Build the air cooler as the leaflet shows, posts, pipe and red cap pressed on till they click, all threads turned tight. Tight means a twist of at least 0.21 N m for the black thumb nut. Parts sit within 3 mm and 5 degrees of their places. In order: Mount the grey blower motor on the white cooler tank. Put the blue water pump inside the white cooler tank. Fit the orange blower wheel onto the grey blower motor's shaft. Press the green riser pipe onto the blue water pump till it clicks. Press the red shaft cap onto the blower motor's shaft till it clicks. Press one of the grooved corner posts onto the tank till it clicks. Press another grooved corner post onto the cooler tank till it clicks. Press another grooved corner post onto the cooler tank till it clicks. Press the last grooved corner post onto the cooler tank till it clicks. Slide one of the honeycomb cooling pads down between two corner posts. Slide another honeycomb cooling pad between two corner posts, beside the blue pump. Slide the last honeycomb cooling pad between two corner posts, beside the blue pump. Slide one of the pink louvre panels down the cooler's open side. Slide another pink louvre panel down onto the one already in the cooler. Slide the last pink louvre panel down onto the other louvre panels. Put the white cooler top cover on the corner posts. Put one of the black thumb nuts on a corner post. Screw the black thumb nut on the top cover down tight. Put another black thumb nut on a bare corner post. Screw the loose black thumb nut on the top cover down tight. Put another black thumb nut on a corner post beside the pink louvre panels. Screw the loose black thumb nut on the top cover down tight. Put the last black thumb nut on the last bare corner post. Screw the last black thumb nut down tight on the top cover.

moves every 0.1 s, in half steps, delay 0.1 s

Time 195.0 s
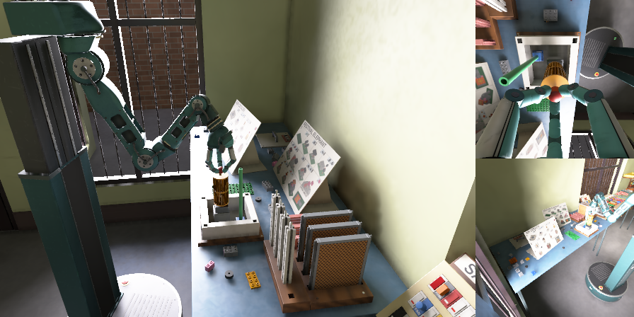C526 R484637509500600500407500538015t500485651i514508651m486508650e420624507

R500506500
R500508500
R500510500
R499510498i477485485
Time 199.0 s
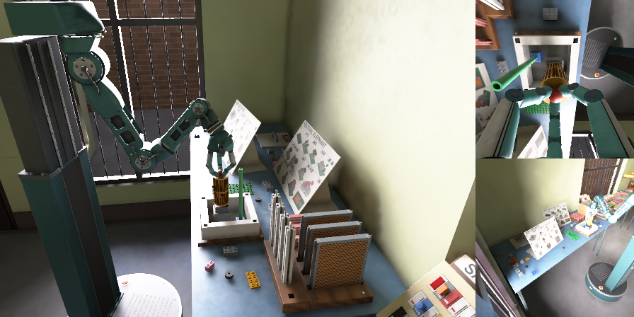C526 R484641509499600500407499538013t500487650i514508651m487507649e418625506

hold
hold
hold
R500500500
R500504500
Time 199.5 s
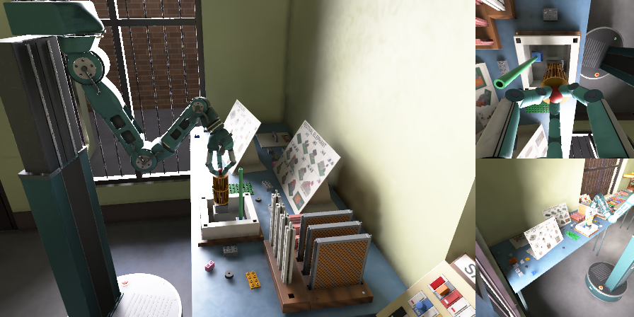C526 R484640509500600500407500538013t500487650i514508651m487507649e418625507

R500506500
R500506500
hold
R498498501
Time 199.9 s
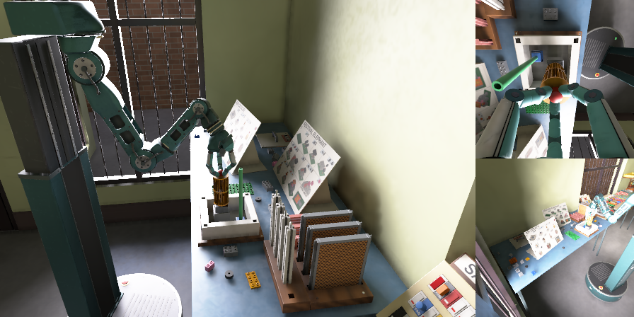C526 R484642509500600500407500537013t500487650i514508651m487507649e417625506

hold
R500498500
hold
hold
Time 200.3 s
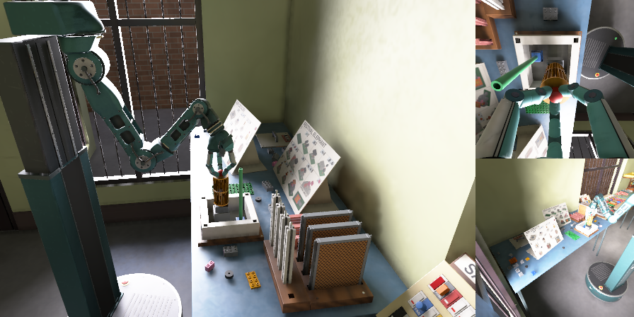C526 R484642509500600500407500538013t500487650i514508651m487507649e417625506

R500500500t500520488i472484480m526485482
R499500498t500501500i499500500m501500500
Rt500499500i500500501m499500500
Rt500499499i501500500
Rt500499499i501500499m500500499
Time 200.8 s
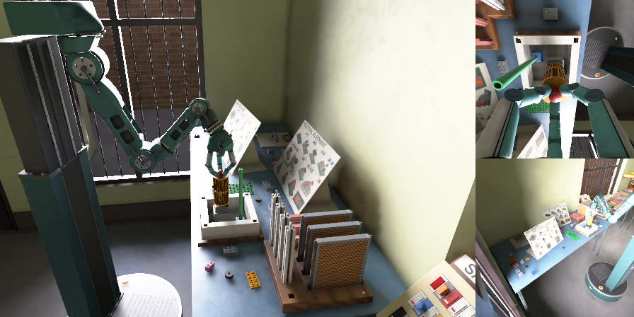C526 R484641509500600500407500538018t500484651i515509652m484509650e417625506

Rt500499499i502501499m500500499
Rt500493501i506504500m495503501
Rt500491502i508504501m493504502
Rt500493502i506503501m492505502
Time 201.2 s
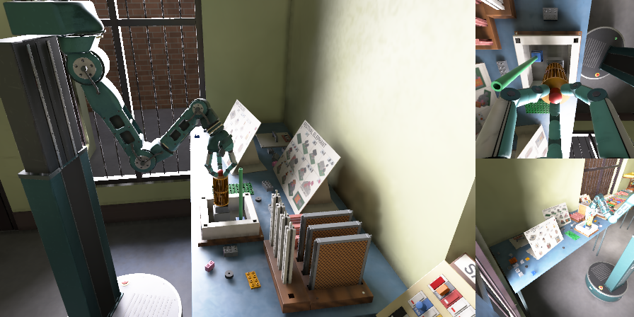C526 R484641509500600500407500538029t500478651i520511651m481511651e417625506

Rt500496502i504502502m496503502
Rt500497501i503502501m497502501
R501502502t500497501m498501501
Rt500499500i502501501m498501501
Ri502501501
R500496500t500501500
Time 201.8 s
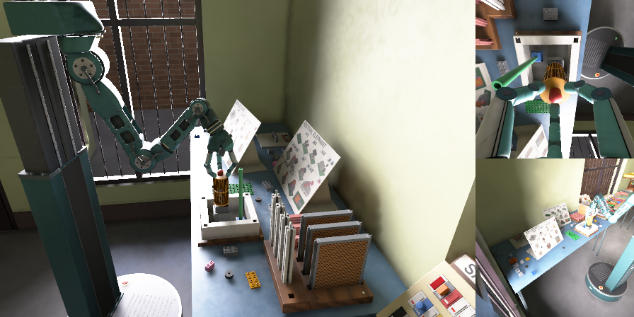C526 R484641509500600500407500538038t500473653i523513652m477514652e417625506

R500488500
R500476500i500500501m500500501
R500464500i499499500m501499500
R500468500
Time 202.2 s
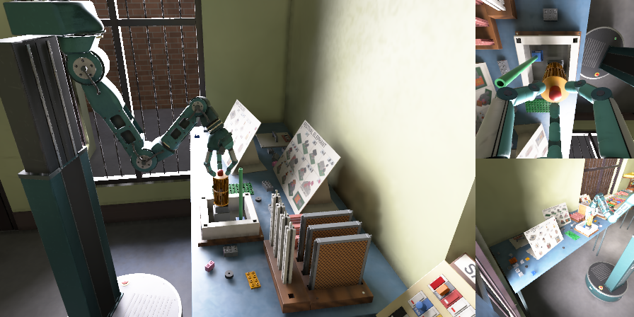C526 R484638509500600500407500538039t500474653i525514653m475514653e420624507

R500482500
hold
R500500500
hold
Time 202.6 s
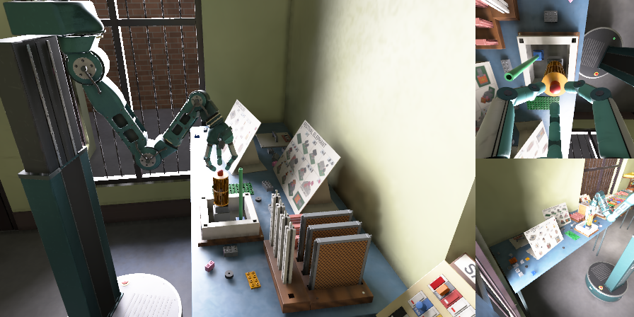C526 R484635509500600500407500538037t500474653i524514653m476514653e421623507

R500496500
R500484500e500484500
R500468500e500466500
R500452500e501454502
R500444500e506452501
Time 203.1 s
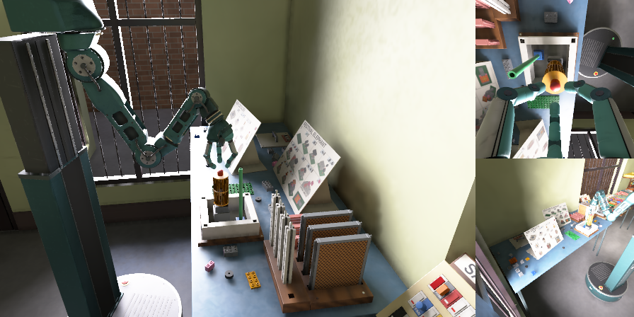C526 R484630509500600500407500538037t500474653i524514653m476514653e422617507

R500448500e506452501
R500454500e500456500
R500458500e497458499
R500462500e496458501
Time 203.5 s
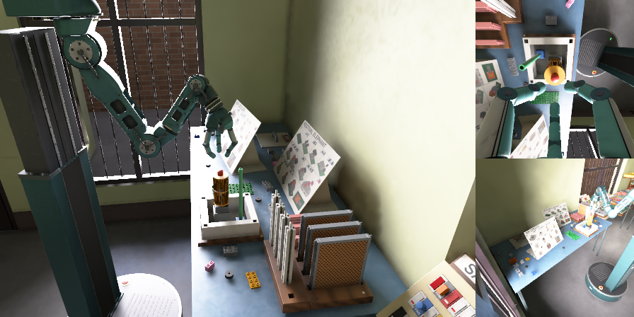C526 R484619509500600500407500538037t500474653i524514653m476514653e423608507

R500474500e490466499
R500490500
hold
hold
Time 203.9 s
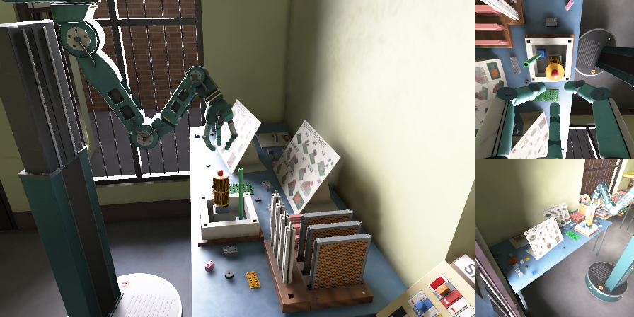C526 R484615509500600500407500538037t500474653i524514653m476514653e421603507

hold
hold
B503500499
B514500499
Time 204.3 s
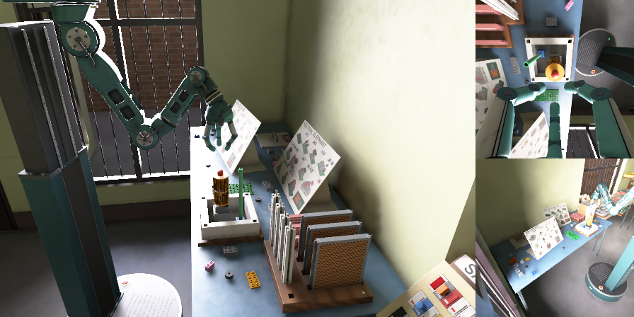C526 R484615509500600500407500538037t500474653i524514653m476514653e422603507

B528500500
B537500500
B535500500
B523500499
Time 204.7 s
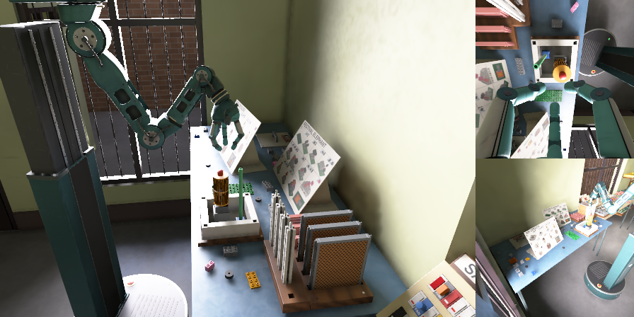C526 R495615508500600500407500538037t500474653i524514653m476514653e434603506

hold
hold
hold
hold
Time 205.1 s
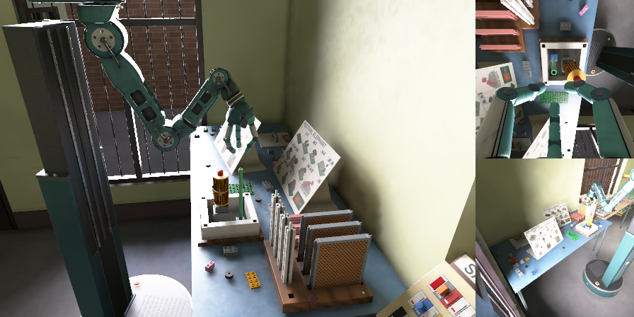C526 R499615507500600500407500538037t500474653i524514653m476514653e437603505

hold
hold
hold
hold
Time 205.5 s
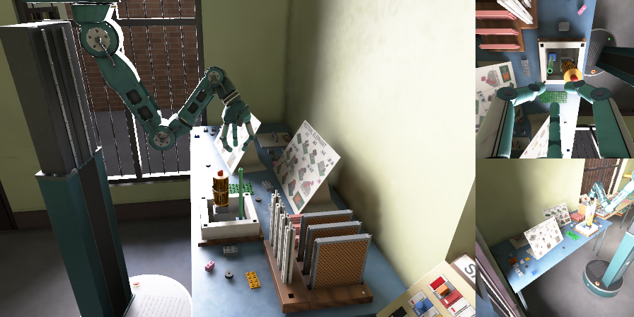C526 R500615507499600500407499538037t500474653i524514653m476514653e436603505

hold
hold
R524506482500504500500t500497500i502501500m498501500
R551514464500510500500t500496500i503502500m497502500
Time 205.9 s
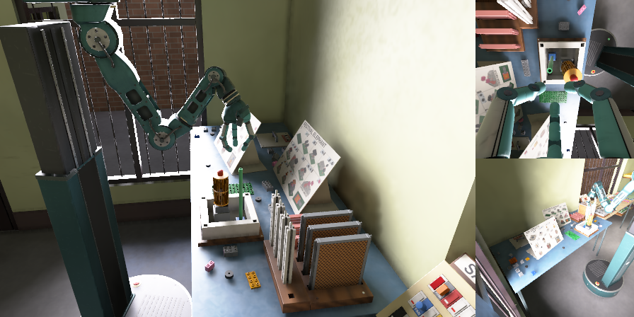C526 R499615507500600500407500538037t500474653i524514653m476514653e437603505

R567520446500514500500
R570520435500514500500
R567518427500514500500
R563518425501516497500
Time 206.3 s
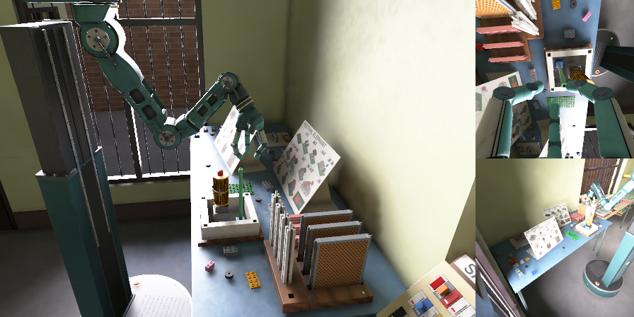C526 R512619495499600500411499546044t500470653i526515653m474515653e445599500

R561518422501516497500
R560518420499514498500
R554518419499514498500
R544518425499512498500
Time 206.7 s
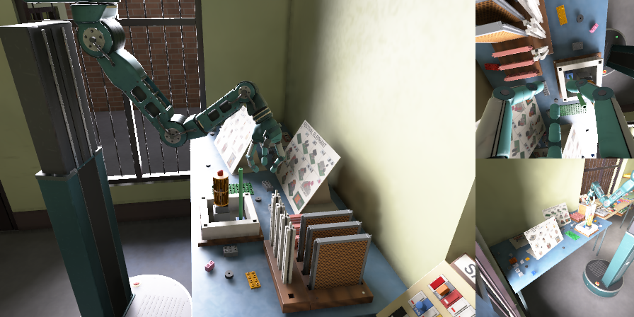C526 R525623479499600500417499555045t500470653i527515653m473515653e453594493

R529524445499508498500
R515530468499506498500
R505524489
hold
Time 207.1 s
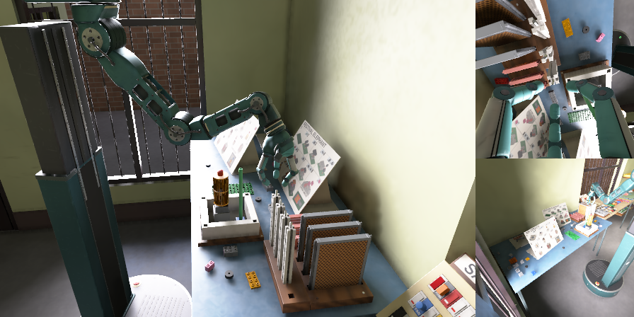C526 R530628469499600501420499560045t500470653i527515653m473515653e455592490

hold
hold
hold
hold
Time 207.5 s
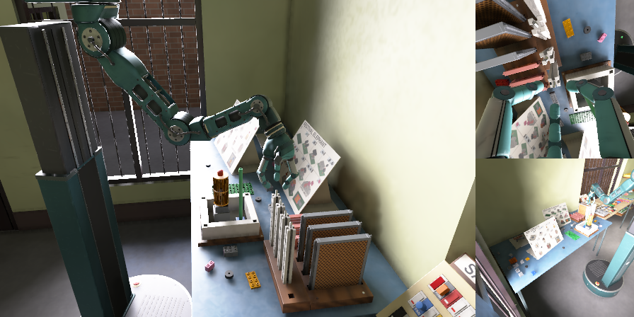C526 R530628469500600500420500560045t500470653i527515653m473515653e455592490

hold
R500530500
R500560500500498500500
R500586500
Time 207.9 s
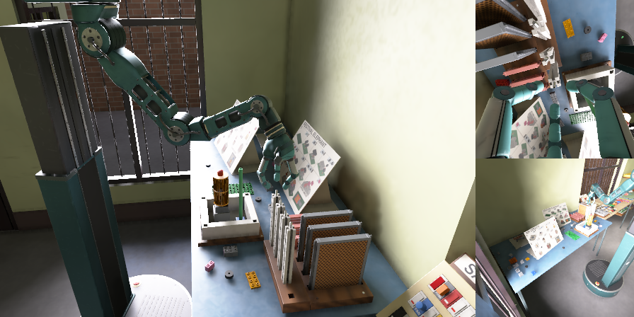C526 R530633469500600500420500560045t500470653i527515653m473515653e453593490

R502590499
R500586500
R500570500499498498500
R500554500
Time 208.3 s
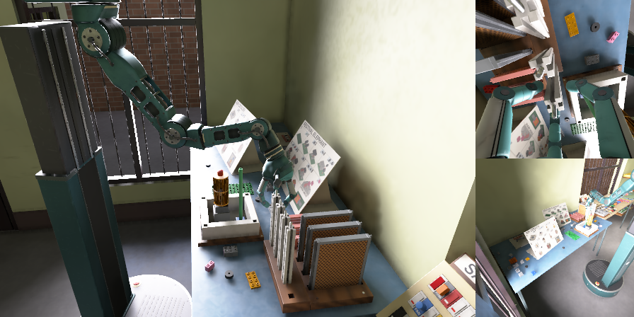C526 R530650469499600500420499560045t500470653i527515653m473515653e451595491

R500542500
R502532499
R502524499
R500512500
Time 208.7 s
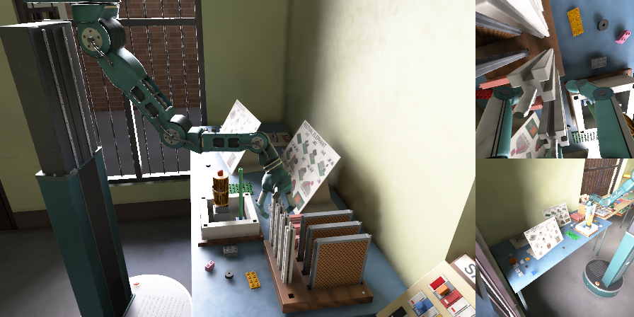C526 R531659469500600500419500559045t500470653i527515653m473515653e452595491

hold
hold
R500502500
hold
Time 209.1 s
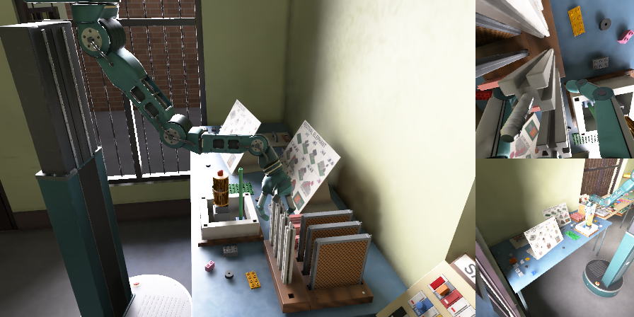C526 R531659469500600500419500559045t500470653i527515653m473515653e451595491

Rt500503500i497498500m503498500
Rt500509500i492495500m508495500
Rt500512500i489493500m511493500
Rt500512500i489493500m511493500
Rt500505497i493496496m507496496
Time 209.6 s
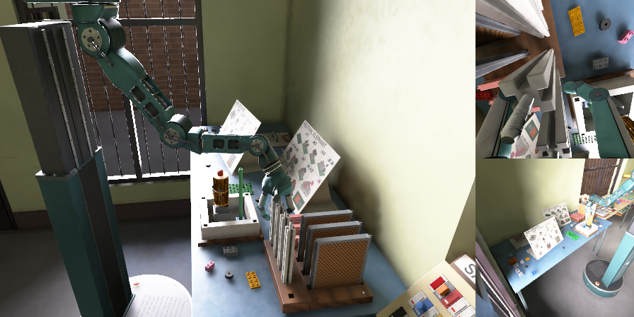C526 R531659469500600500419500559027t500478653i519511653m481511653e452595491

Rt500513492i483490489m516491489
Rt500522486i473484479m527485479
Rt500524486i472484479m528484479
Rm527484480
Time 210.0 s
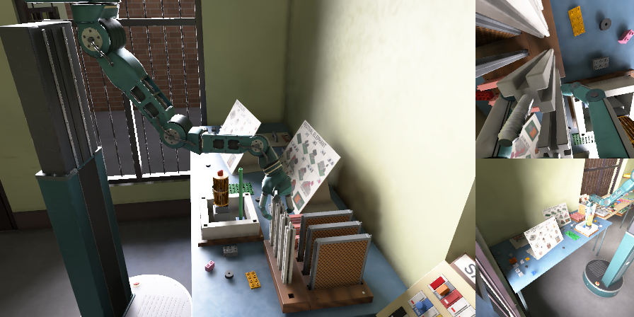C526 R531660469500600500419500559022t500479652i516509652m484509651e451595491

Rm526485481
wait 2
R500468500
R497438507
R482426531
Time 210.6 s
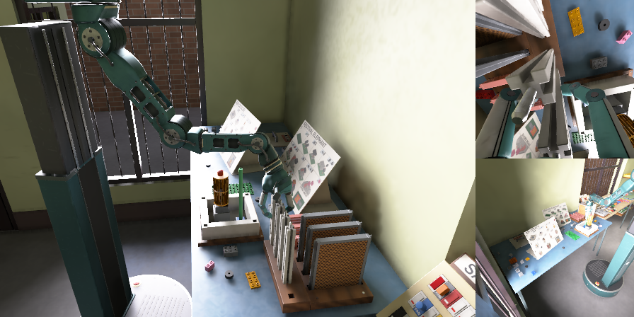C526 R531654469501600500419501559022t500479651i516509651m484509651e451595491

R465430556
R455434570
R452436572
R450450569499500503500
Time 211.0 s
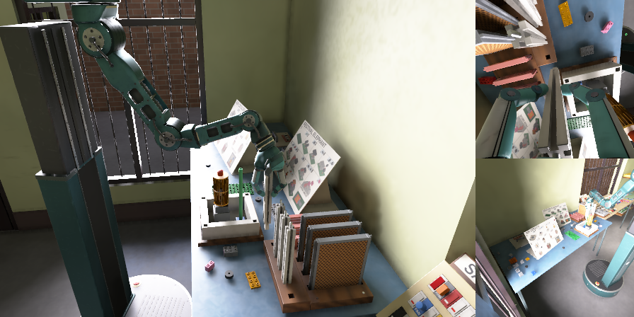C526 R522640482501600500419501559022t500479651i516509651m484509651e444600497

R453466560
R469502540i474483480m525484481
R483532518i474483480m525484481
R496532505i474483480m525484481
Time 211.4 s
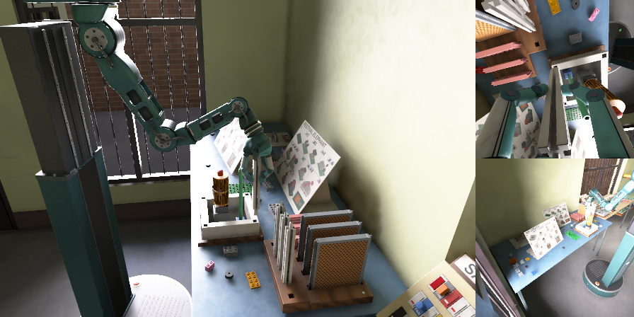C526 R515639491500600499419501559022t500479651i516509651m484509651e439603500

R500514500i474483480m525484481
Ri474483480m525484481
Ri474483480m525484482
Ri474483480m525484482
Ri474483480m525484482
Ri474482480m525484482
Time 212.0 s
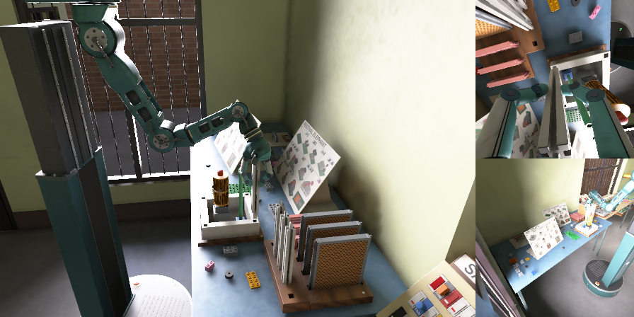C526 R515640491500600499419500559022t500479651i516509651m484509651e438603500

Ri474482480m525483482
Ri474482480m525483482
Ri474482480m525483482
R498502501i474482480m525483482
R501510502i474482480m525483482
R502520503500498500500i474482480m525483482
R502518503i474482480m525483482
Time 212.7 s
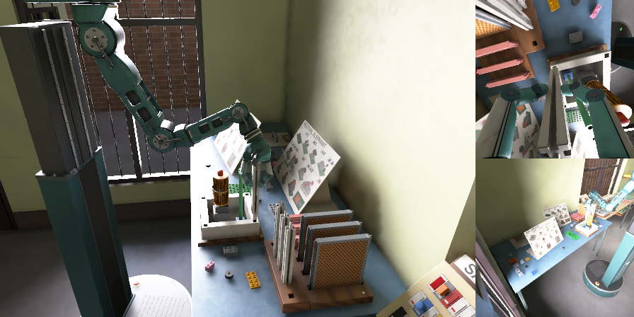C526 R516642491500600499419500559022t500479651i516509651m484509651e438603500

R501512502i474482480m525483482
R500506500i474482480m525483482
R499506498i474482480m524483482
R499508498i474481480m524483482
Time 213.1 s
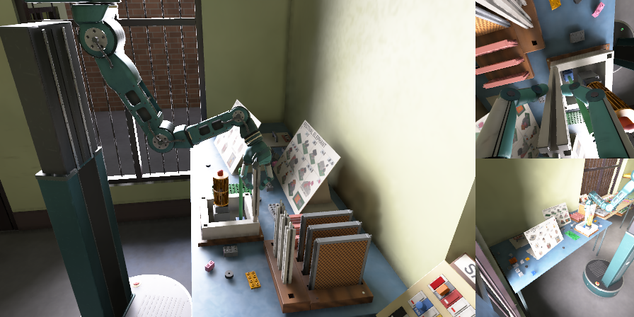C526 R516645491500600499419500558022t500479651i516509651m484509651e438603500

R500510500i475481480m524483482
Ri475481480m524483482
Ri475481480m524483482
Ri475481480m524483482
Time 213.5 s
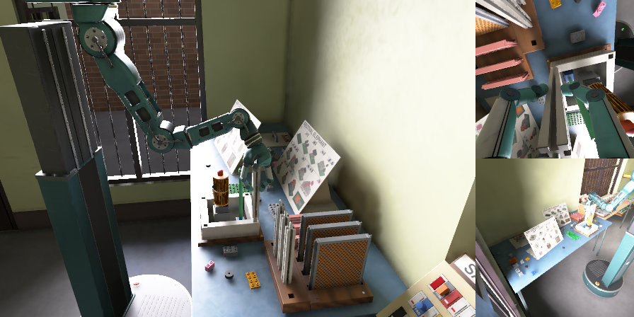C526 R516646491500600499419500558022t500479651i516509651m484509651e437603500

Ri475481480m524483482
R500502500i475481480m524483482
R500512500i475481480m524482482
R500524500i475481480m524482482
R500530500i475481480m524482482
R498528501i475481480m524482482
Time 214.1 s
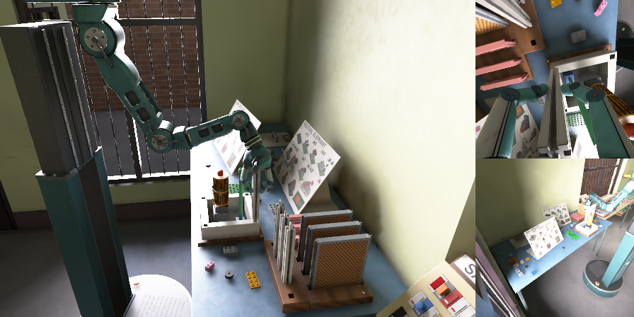C526 R516649491499600499419500558022t500479651i516509651m484509651e437603500

R498522501t500524486i475481480m524482482
R500518500i475481480m524482482
R499524498i475480480m524482482
R500528500i475480480m524482482
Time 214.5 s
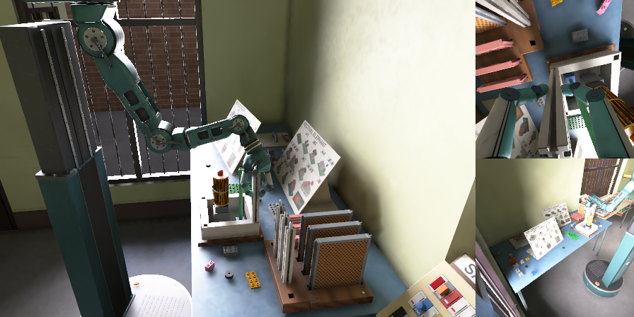C526 R516652491500600499419501558022t500480651i517510651m484509651e437603500

R498532501t500523487m527484480
R498536501
hold
hold
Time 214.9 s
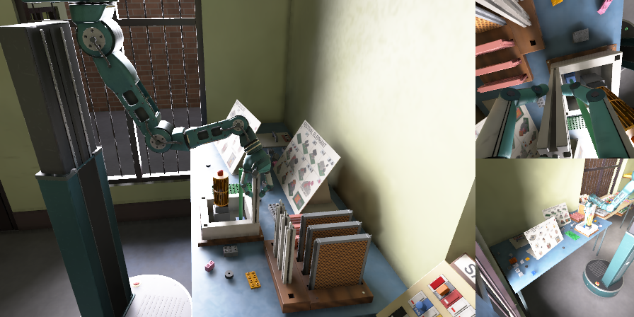C526 R516652491501600499419501558022t500480651i517510651m485509651e437603500

hold
R501528502
R500520500
R500514500
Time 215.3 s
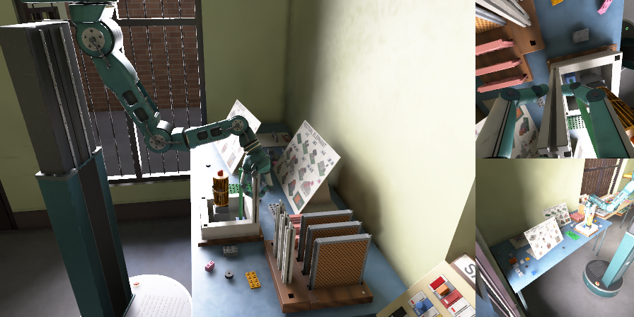C526 R516652491501600500419501558022t500480651i517510651m485509651e437604500

R501506502
R501500502
R501494502
R501492502
